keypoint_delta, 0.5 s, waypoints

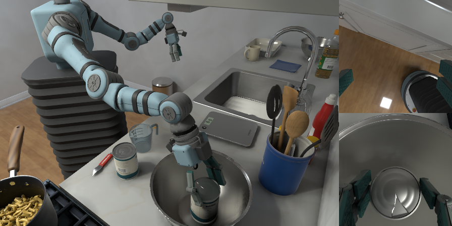R 88 485 376, 34 89 -31, -67 0 -74, 75. L 44 469 1303, 26 95 -17, -24 -11 -97, 120. Camera 596, -1 55 83, 100 2 0

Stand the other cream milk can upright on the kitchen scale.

R500500500515501516486501483 L500500500
